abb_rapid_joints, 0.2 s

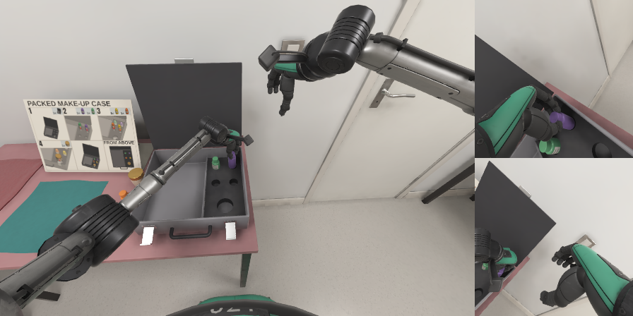R joints 85 54 -70 118 51 -74 55, 525 -131 381, 25 3 -97, 95 17 25, 65, tips 15 6 124, 21 87 125, 4 87 125, -12 88 122, -27 89 109. L joints 48 7 -47 67 25 -60 17, 606 -13 110, 3 0 -100, -91 40 -3, 15, tips 15 -30 124, 24 -59 125, 6 -61 125, -10 -43 56, -22 -42 51. Torso joints 352. Base. Head -3 44. Camera 96 -4 611, 69 -4 -72, -5 -100 0
T_ROB_R: MoveAbsJ [84.8,54.1,-70.3,118.4,51.1,-73.5,54.6], vmax, fine, tool0;
T_ROB_R: g_MoveTo 65.3;
T_ROB_R: Set_thumb [15.2,6.5,124.2];
T_ROB_R: Set_index [20.8,86.7,125.3];
T_ROB_R: Set_middle [4.1,86.8,125.3];
T_ROB_R: Set_ring [-12.4,87.8,121.7];
T_ROB_R: Set_little [-27.5,89.2,109.2];
T_ROB_L: MoveAbsJ [47.9,7.1,-47.3,66.9,25.1,-60.0,17.2], vmax, fine, tool0;
T_ROB_L: g_MoveTo 15.1;
T_ROB_L: Set_thumb [14.9,-29.8,124.3];
T_ROB_L: Set_index [23.9,-58.5,125.4];
T_ROB_L: Set_middle [5.5,-61.1,125.2];
T_ROB_L: Set_ring [-10.4,-43.1,55.9];
T_ROB_L: Set_little [-22.2,-41.6,50.7];
Set_torso [352.1];
Set_base [0.0,0.0,0.0];
Set_head [-3.0,44.1];

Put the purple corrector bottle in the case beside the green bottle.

T_ROB_R: Set_thumb [15.4,6.5,124.2];
T_ROB_R: Set_index [20.8,86.9,125.3];
T_ROB_R: Set_middle [4.1,87.2,125.3];
T_ROB_R: Set_ring [-12.5,87.7,121.7];
T_ROB_R: Set_little [-28.0,89.8,109.5];
T_ROB_L: MoveAbsJ [47.6,6.9,-47.4,66.2,24.9,-59.2,17.1], vmax, fine, tool0;
T_ROB_L: g_MoveTo 0.3;
T_ROB_L: Set_thumb [14.6,-46.9,119.2];
T_ROB_L: Set_index [22.1,-51.3,122.6];
T_ROB_L: Set_middle [5.4,-50.4,120.5];
T_ROB_L: Set_ring [-10.8,-42.5,55.8];
T_ROB_L: Set_little [-21.5,-40.9,51.2];
Set_head [-3.0,44.0];
